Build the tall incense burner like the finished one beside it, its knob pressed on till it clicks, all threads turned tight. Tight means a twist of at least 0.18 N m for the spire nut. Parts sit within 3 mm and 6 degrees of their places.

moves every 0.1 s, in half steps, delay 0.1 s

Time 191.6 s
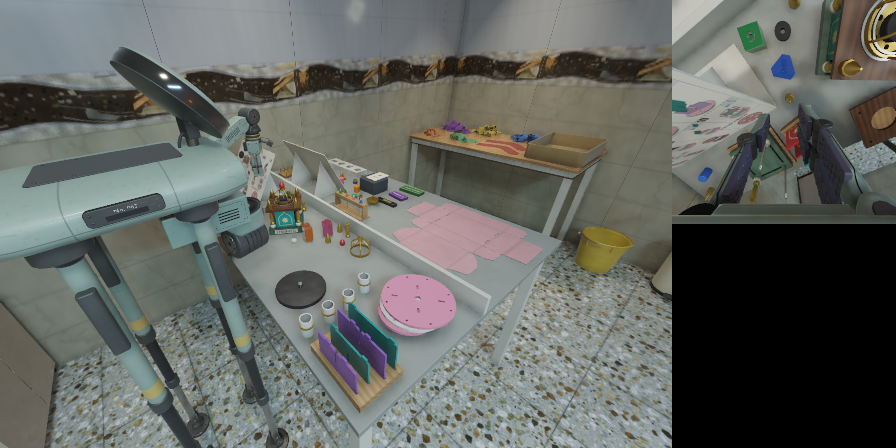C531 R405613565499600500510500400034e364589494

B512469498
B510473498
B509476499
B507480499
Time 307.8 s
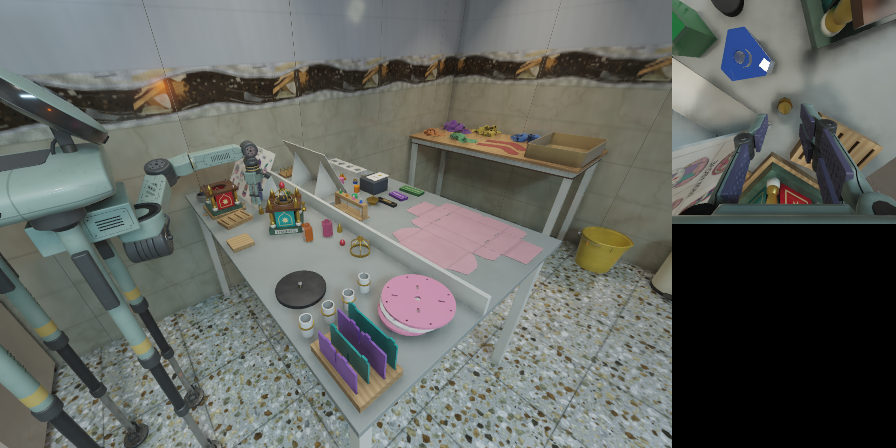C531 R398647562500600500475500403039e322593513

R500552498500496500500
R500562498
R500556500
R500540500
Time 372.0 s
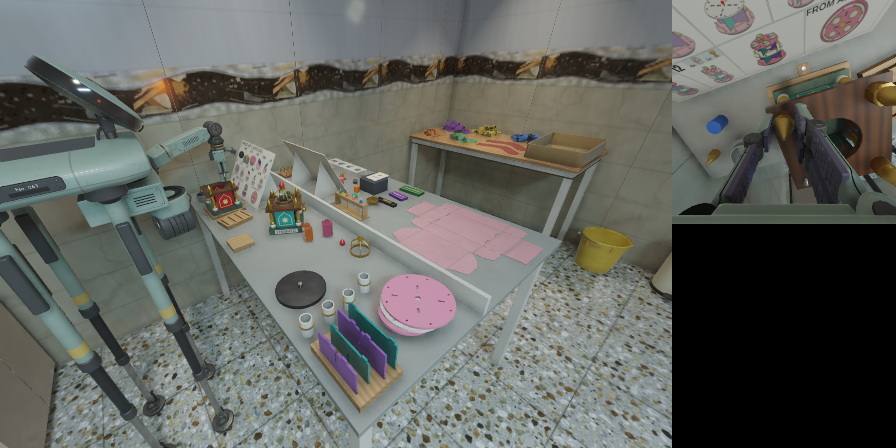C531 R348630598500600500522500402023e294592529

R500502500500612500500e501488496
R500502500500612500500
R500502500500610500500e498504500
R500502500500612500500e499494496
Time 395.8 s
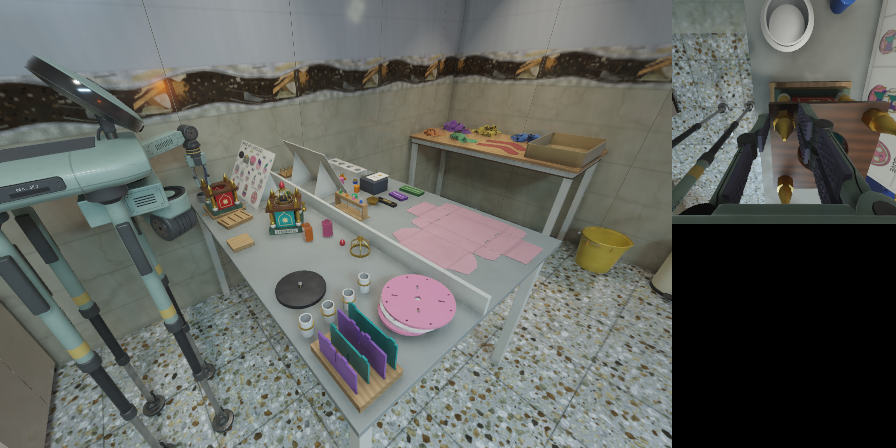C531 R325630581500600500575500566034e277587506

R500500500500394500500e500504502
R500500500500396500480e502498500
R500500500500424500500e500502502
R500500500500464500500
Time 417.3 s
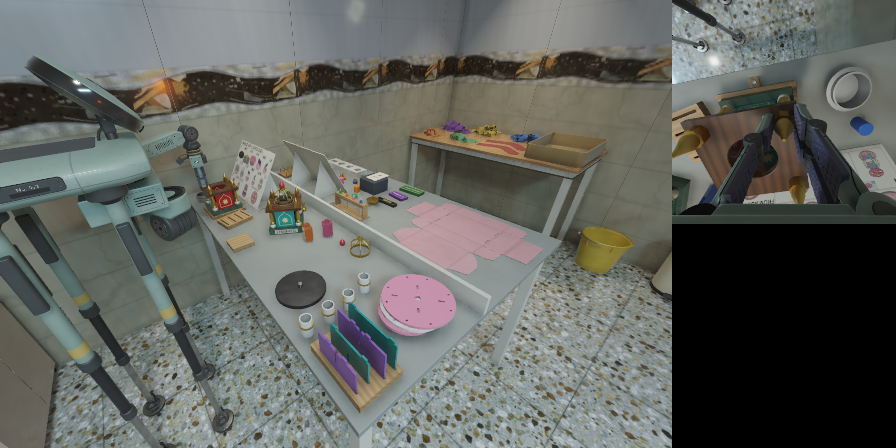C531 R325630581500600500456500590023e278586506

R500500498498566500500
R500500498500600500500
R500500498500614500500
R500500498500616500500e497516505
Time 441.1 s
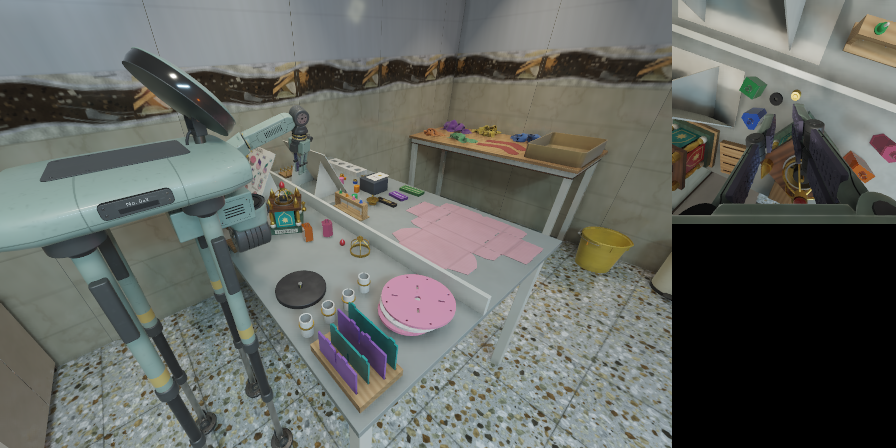C531 R455611564489598517583518447020e386582514

R617528517502484490500
R617528519502484490500
R618528522502484490500
R619528520502484490500
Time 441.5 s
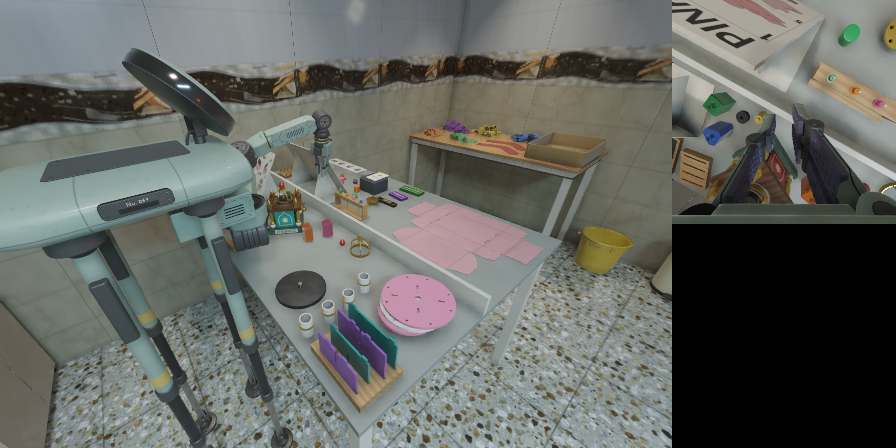C531 R477616567492598517590515458020e405581521

R615528519502486490500
R614528521502486490500
R614528521502486490500
R617528519502486490500
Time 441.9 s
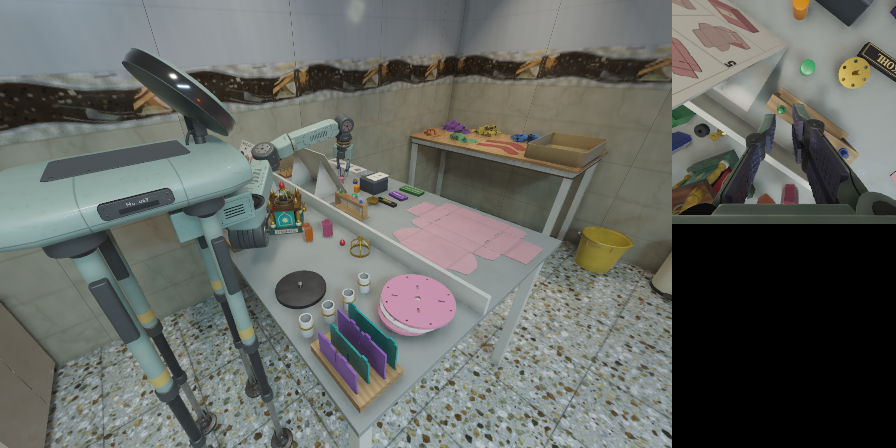C531 R505623571496599517595509471020e428585524

R611530520502484490500
R609534519502486490500
R591544517502488492500
R565564512501492494500
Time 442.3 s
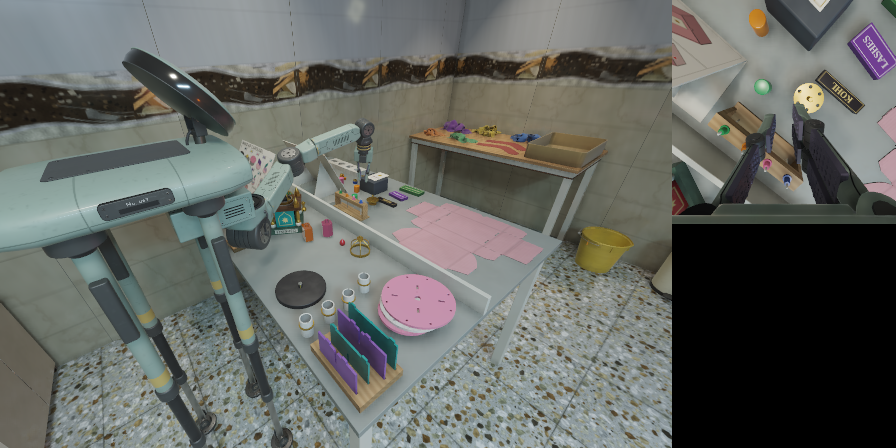C531 R530629574500599517598503482020e453590521

R536568511501496496500
R515558508
R501538504
R497518503
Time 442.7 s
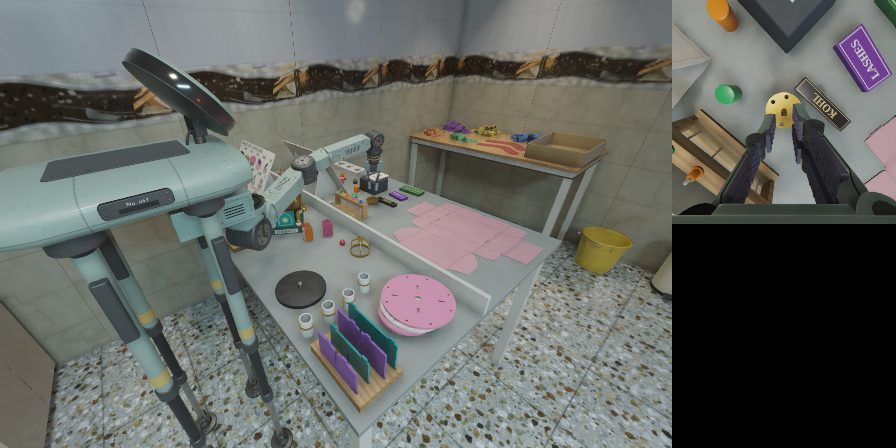C531 R540642576502599517599500486020e462598519

hold
R500500500
hold
R500512500
R500540498
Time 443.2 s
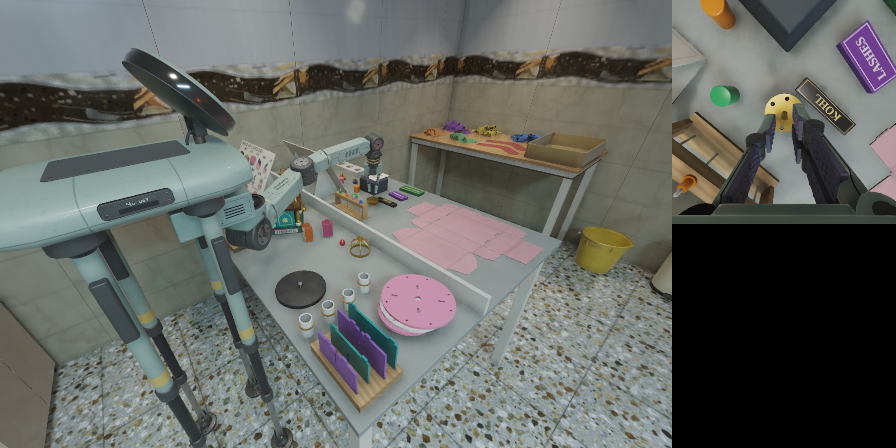C531 R540645576502598517599500486020e461599520

R499554498
R498542500
R500522500500498500487
R500510498
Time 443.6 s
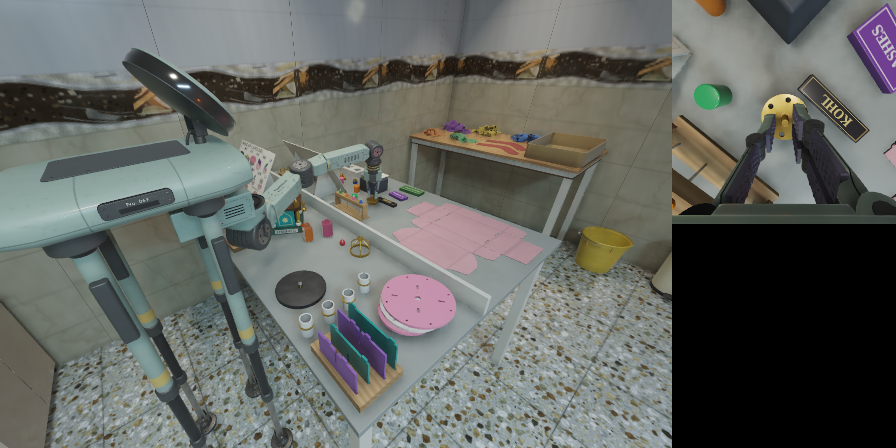C531 R539654576502598517599500486020e459602522

hold
hold
hold
hold
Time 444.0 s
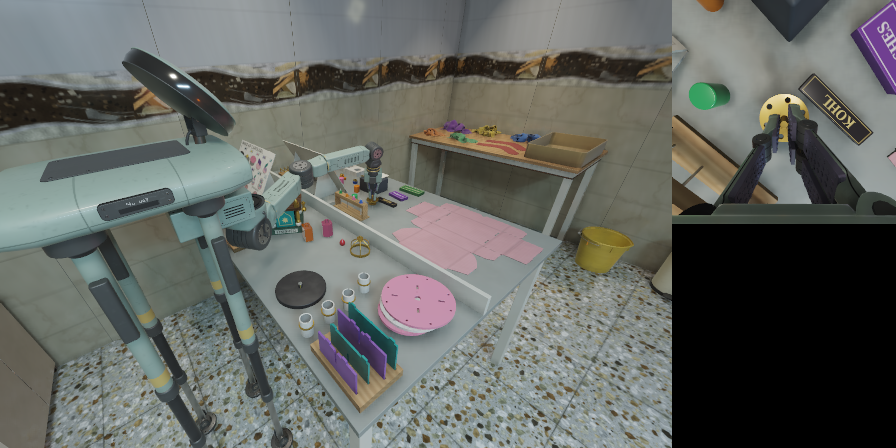C531 R539655576502598517599500486009e459603522

hold
hold
R500454500
R500408500
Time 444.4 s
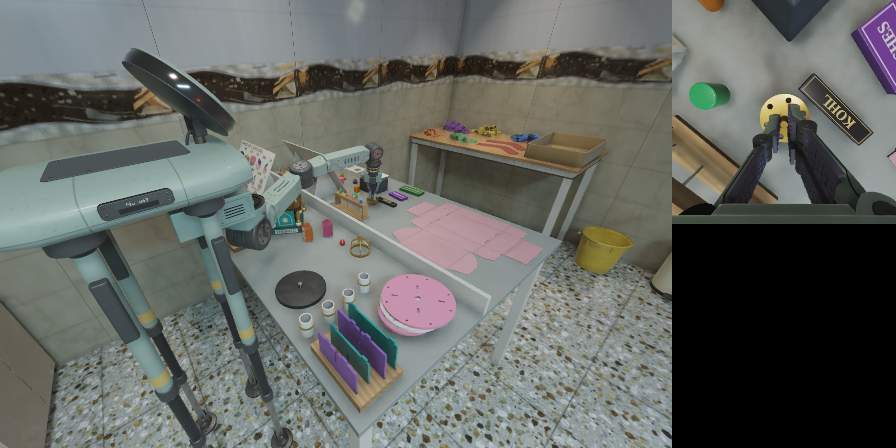C531 R539655576502598517599500486008e459603522

R490388498503500497500
R476400496507498496500
R454416495514496495500
R433430487518492492500
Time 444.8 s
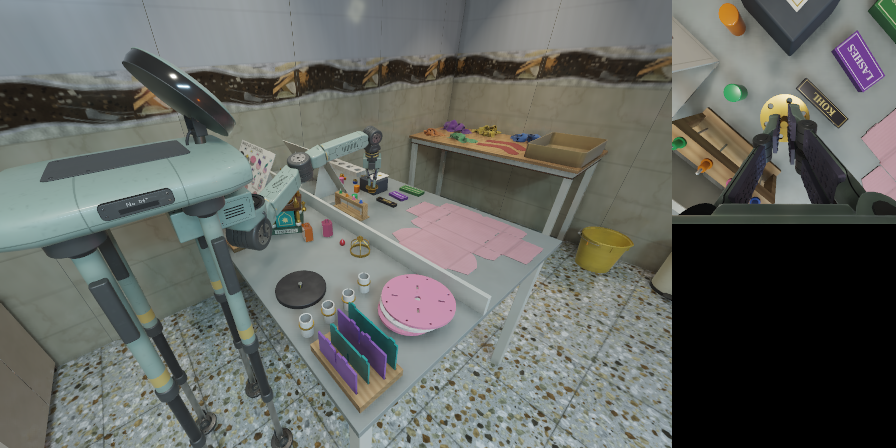C531 R538637575503598519599499487008e457593520

R416440483521490489500e367464520
R408444481522490487500e364482515
R405444482524490485500e369490506
R407446483524490487500e384506502
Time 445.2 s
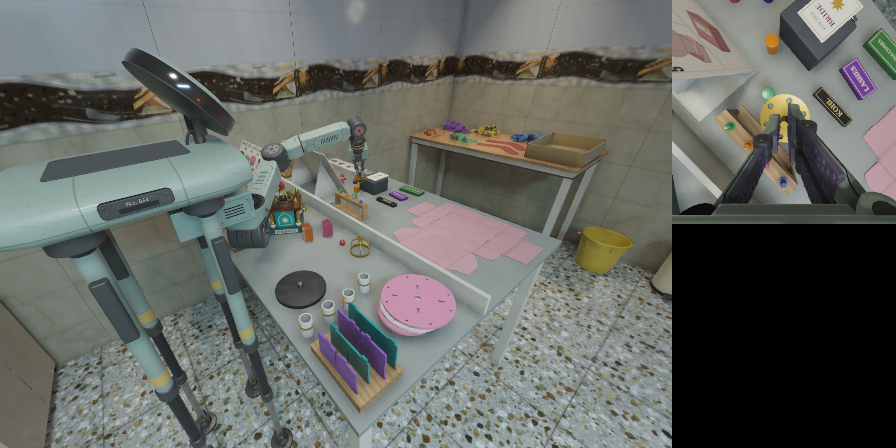C531 R520620572510593536599493493008e431585524

R407446483522490487500e390504493
R419452486520492486500e403498484
R439462489515494489500
R461476492508496494500
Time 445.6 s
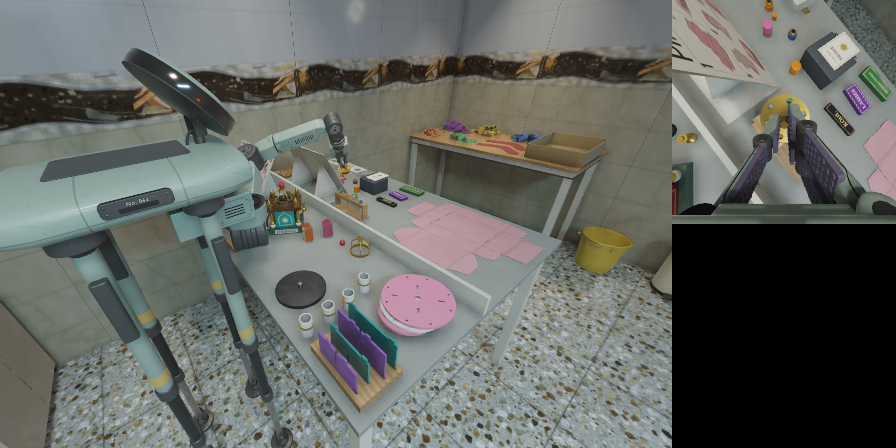C531 R503610569515585550599484497008e406585523

R480488499
R494496500502498500500
hold
hold
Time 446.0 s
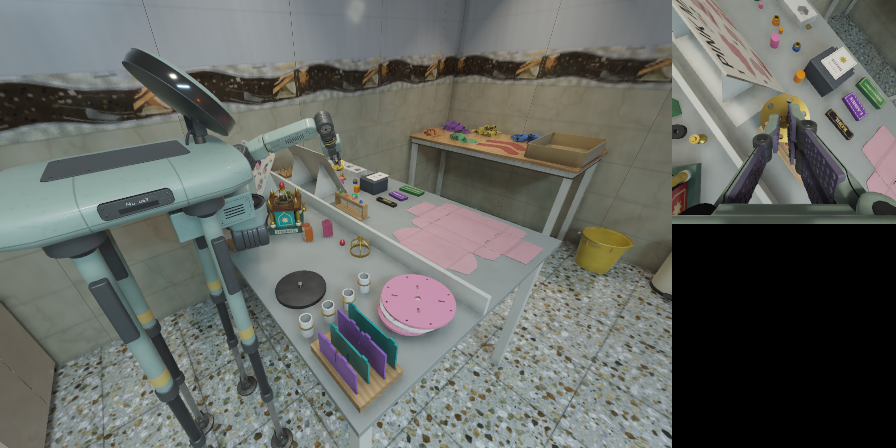C531 R496605568518581556598480498008e400584521

B499501500
B492503500
B480506500
B465509500
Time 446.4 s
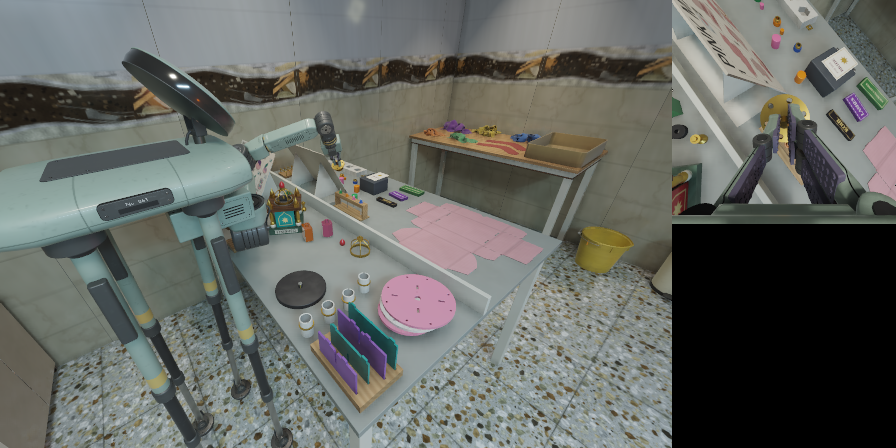C531 R496606568517581556598480498008e399584521

B454513500
B446515500
B444516500
B444516499
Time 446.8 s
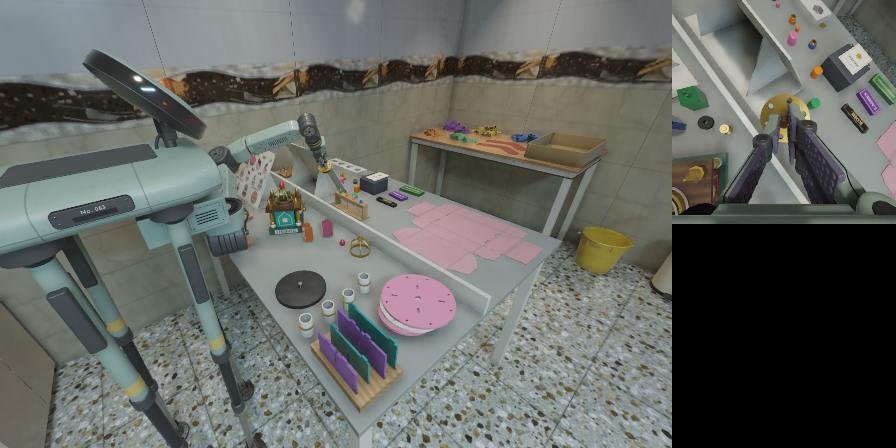C531 R477605561517581556598480499008e381584514

B450514499
B460511500
B472508500
B487504500
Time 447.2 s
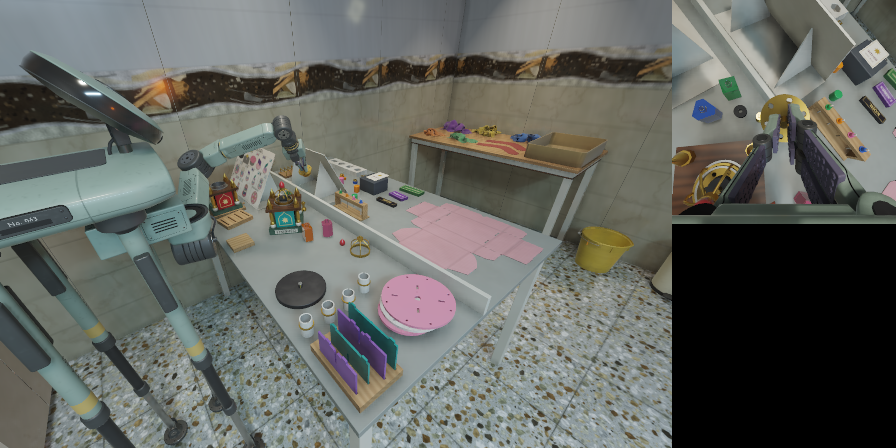C531 R456605552517581556598480498008e360584505

hold
hold
hold
hold
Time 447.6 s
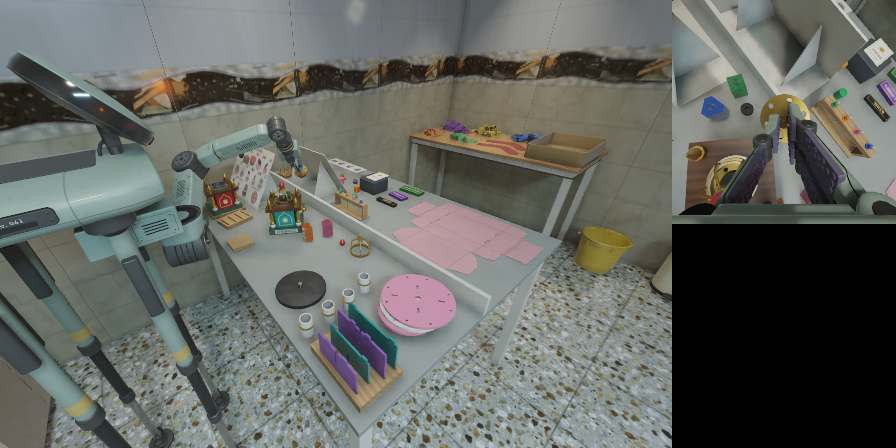C531 R453606551517581556598480498008e357584504

hold
hold
R450500512495502503500
R399500524490506508500
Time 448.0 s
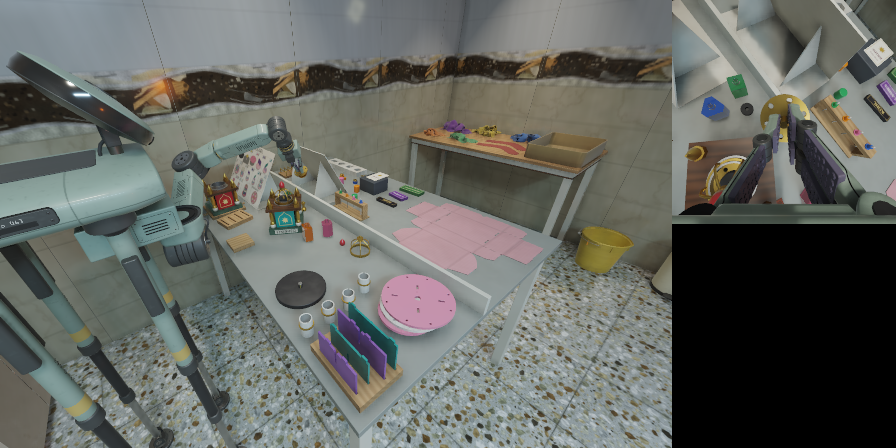C531 R452605551517581556598481498008e357584504

R375500530487506509500
R380500527487506509500
R382500528487508509500
R384500528487508509500
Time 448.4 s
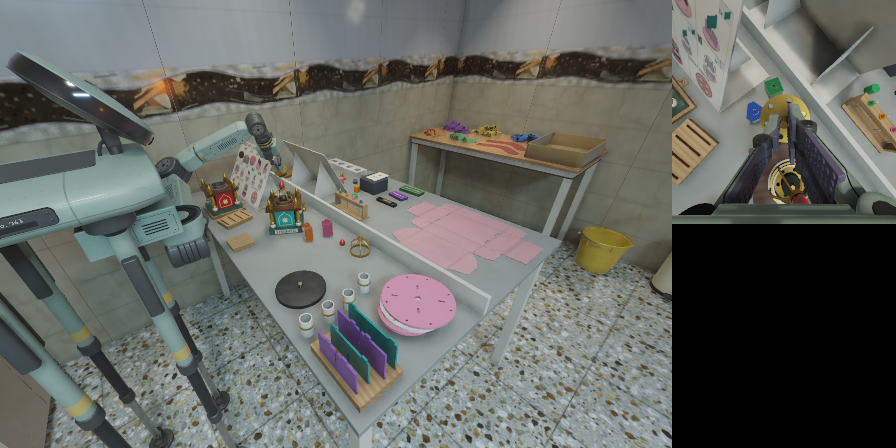C531 R426606557514587548599487495008e341588500

R379502529487506509500
R382500528487506509500
R384500526488506507500
R384500528488506507500
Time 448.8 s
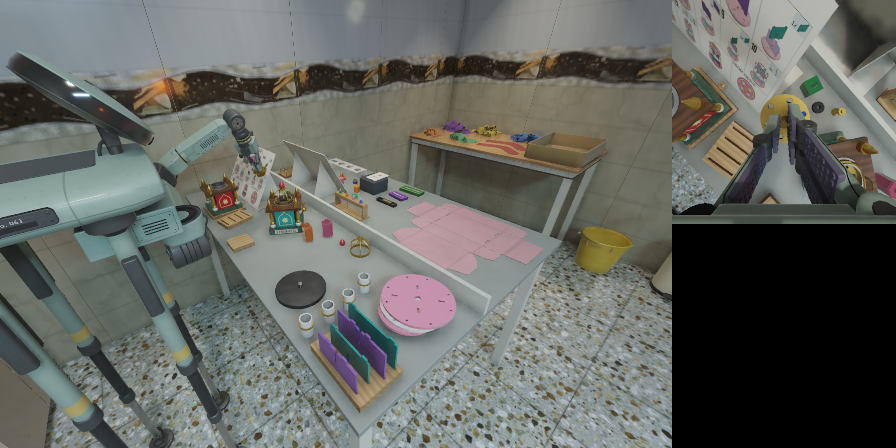C531 R400606564511592538599492490008e330591494

R382500528487506509500
R380500527487508509500
R384500526488508507500e483484477
R379500529488508507500e490476481
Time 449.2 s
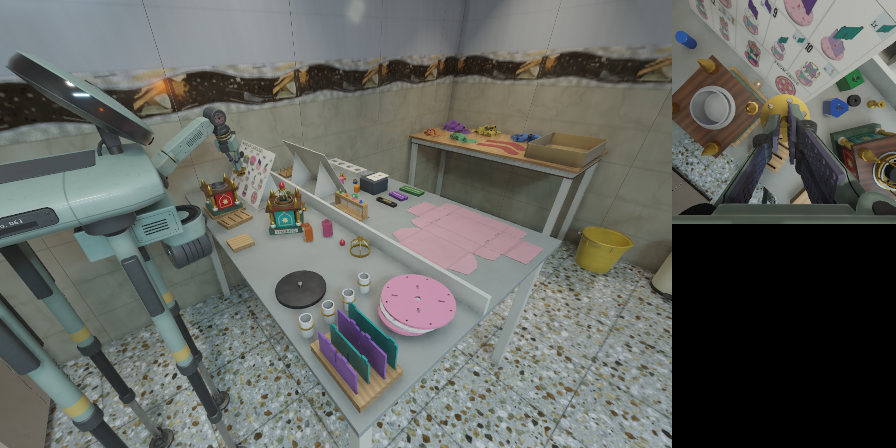C531 R375606570508596528599496485008e324592489

R384500528490508508500
R390508526490506508500
R412528521490504508500
R441544514495504505500
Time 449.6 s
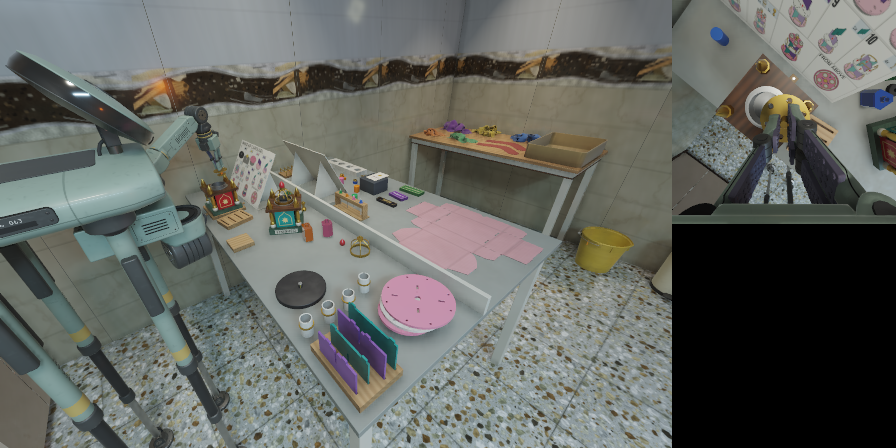C531 R350607576505598519598499480008e323589487

R469548509497502503500
R487540503
R500522500
R502508500
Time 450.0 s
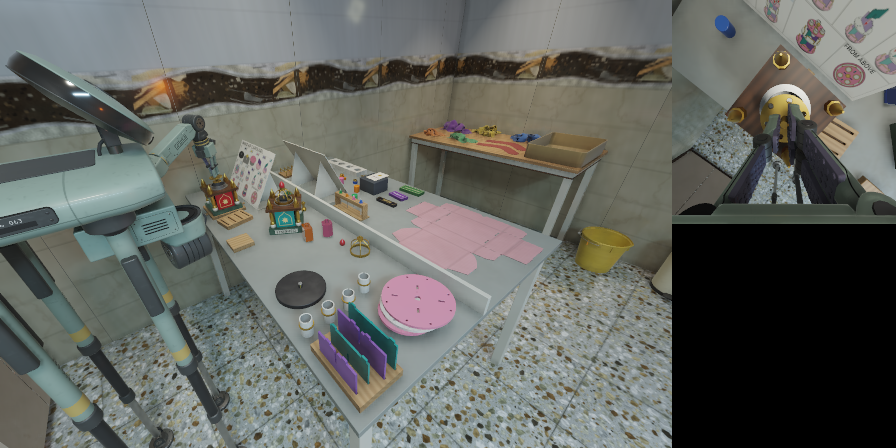C531 R344617577503599517598500479008e321593487

hold
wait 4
R502498500
hold
hold
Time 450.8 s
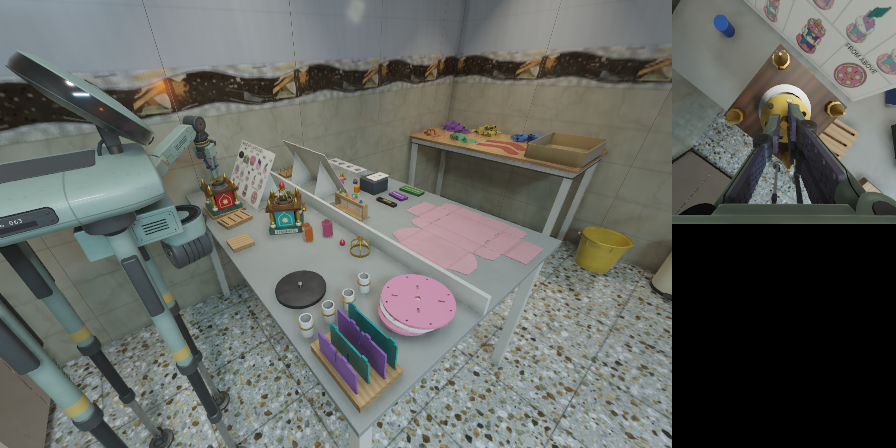C531 R344617578503598517598501479008e321594487

hold
R500502500
R500506500500496500500
R498510500500494500500
R498512500500494500500
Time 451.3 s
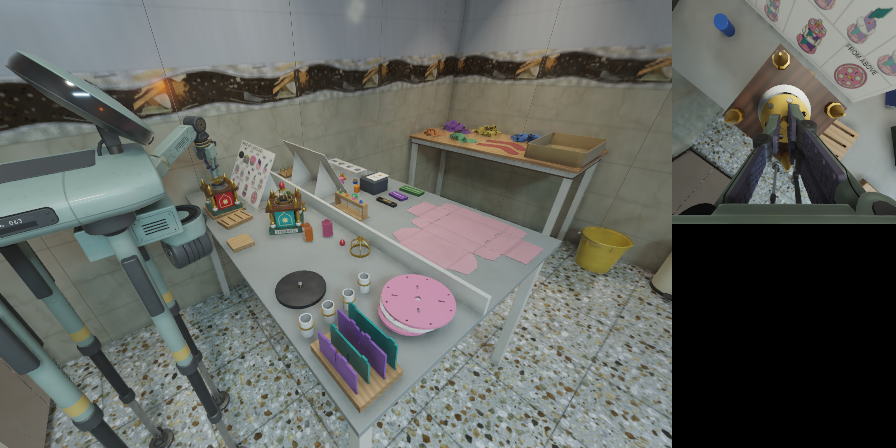C531 R344618578503598517598501481008e321594487

R500512500500496500500
R500512500
R500510500
R500510500
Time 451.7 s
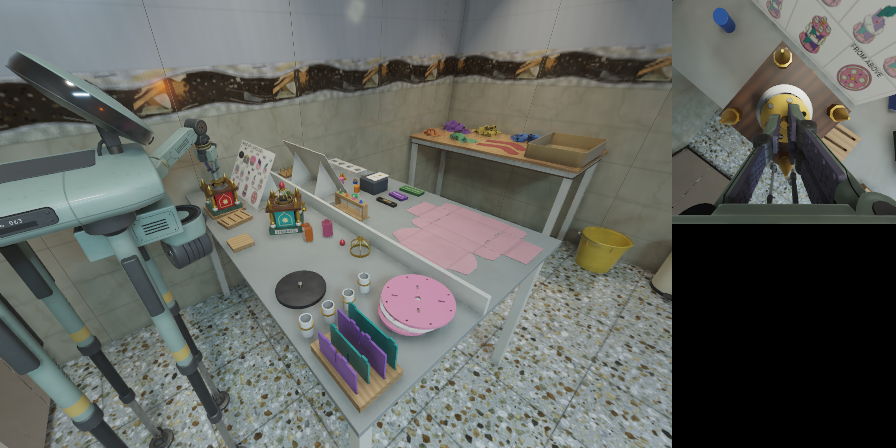C531 R344621578502598517599501483008e320595487

R500510500
R498510500
R498510500
R500510500
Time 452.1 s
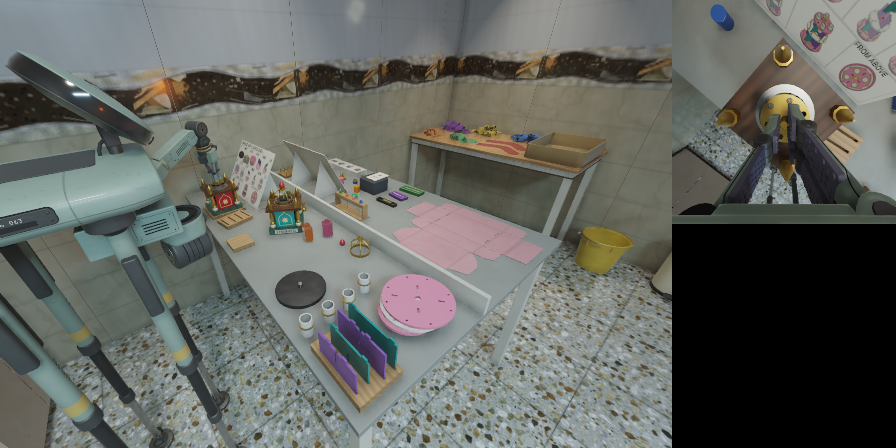C531 R344623578502598517599501483008e319597487

R502512500
R500512500
R500510500
R500510500
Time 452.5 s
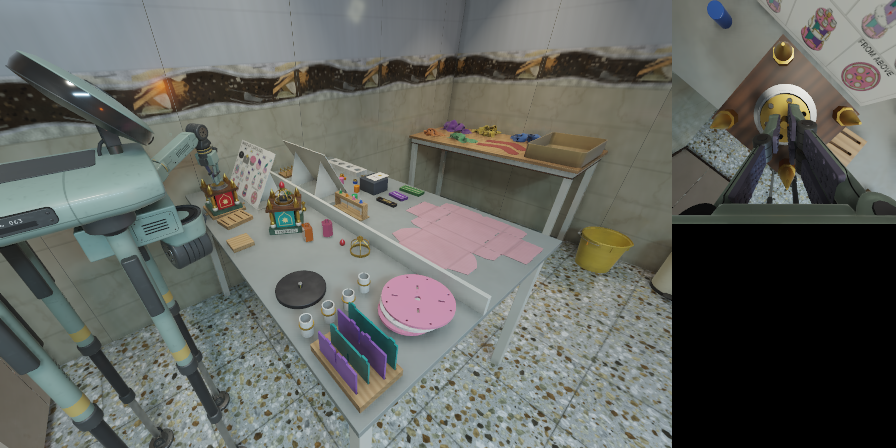C531 R344626578502598517599501483008e318598486

R500510500
R500510500
R500510500
R500508500
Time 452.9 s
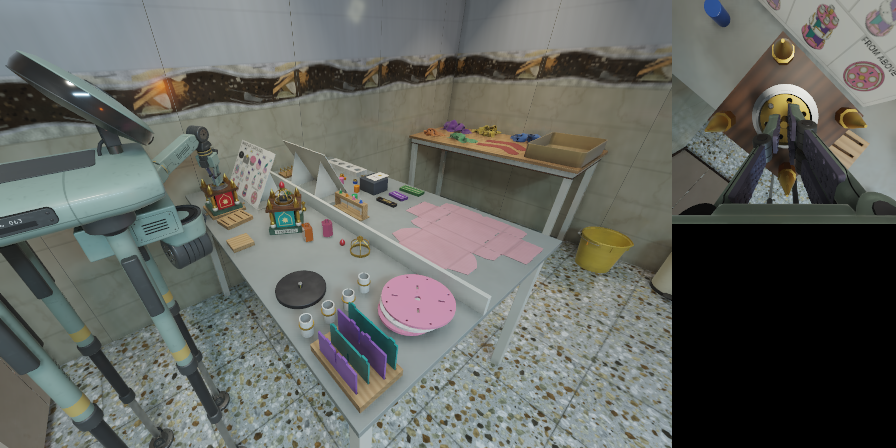C531 R344628578502598517599501483008e318599486

R500504500
hold
hold
R500500500500498500509
R500502500
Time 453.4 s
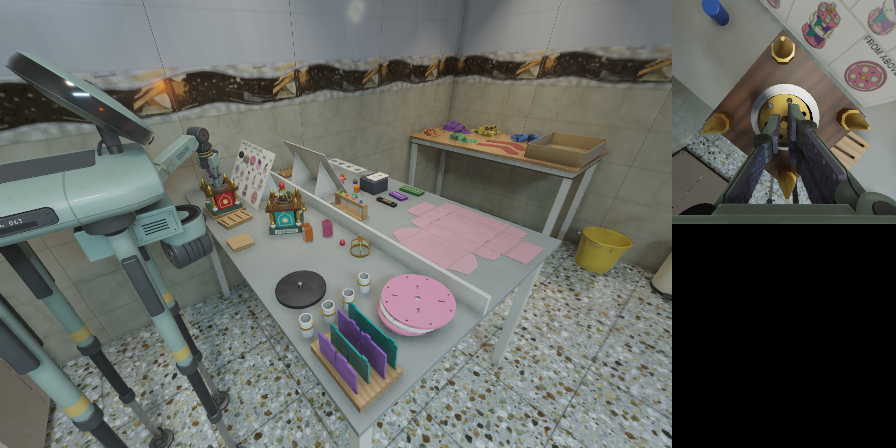C531 R344629578502598517599501483008e317600486

R500504500
R500498500
R500454500
R504410499
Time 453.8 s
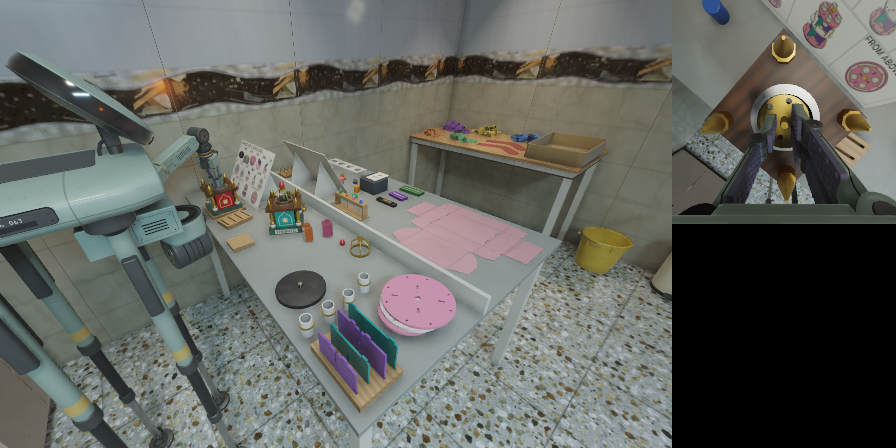C531 R344629578502598517599501484017e317600486

R524404496500496500500
R544428497498490500533
R575458496495482497500
R598482494493474496500
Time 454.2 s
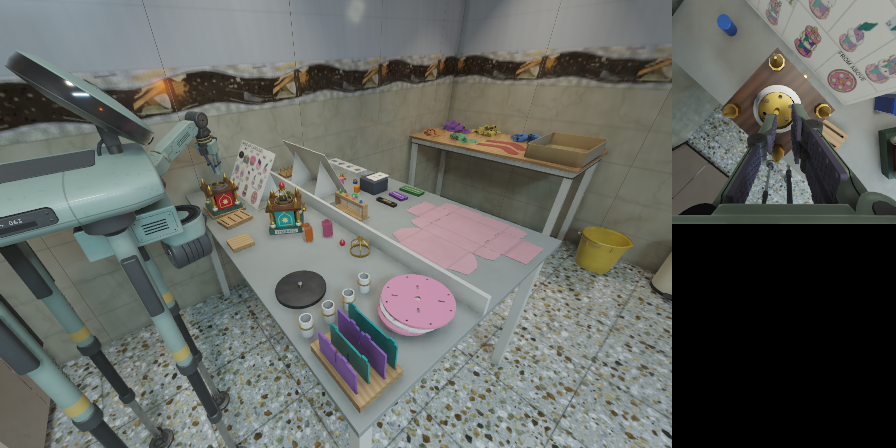C531 R349612577502599517599500487018e324590489

R611498493493472496500
R617502492494470499500
R616504490494470499500
R616502490493472496500
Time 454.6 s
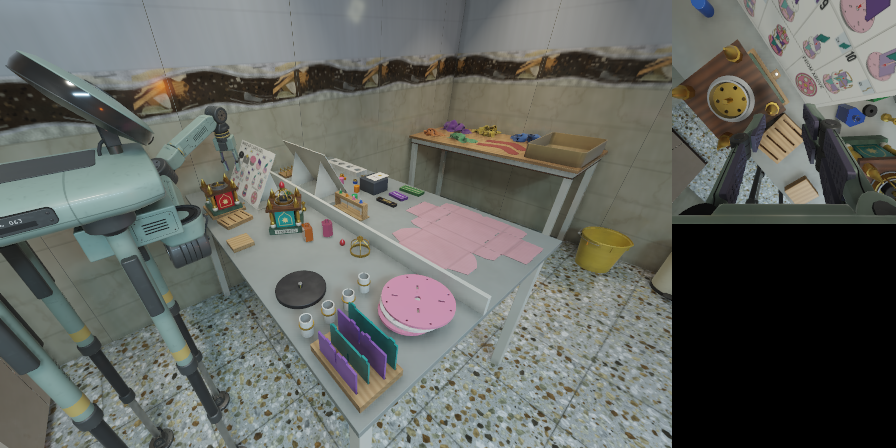C531 R372609576501599512600498508049e334587495

R615502492493472496500
R617504492492470498500e574500533
R615502492494470499500
R617502492494470499500
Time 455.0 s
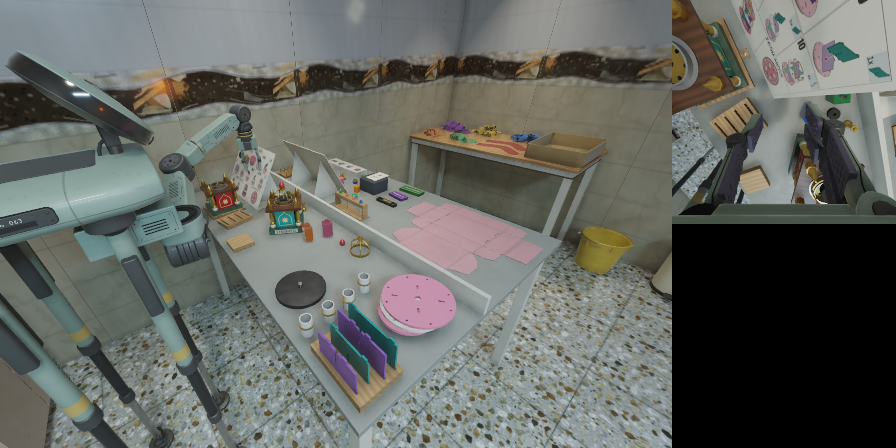C531 R394610574501600508596497527050e349585502

R615502492494470499500
R613506493494472499500
R600516494496474499500
R588532493496478499500
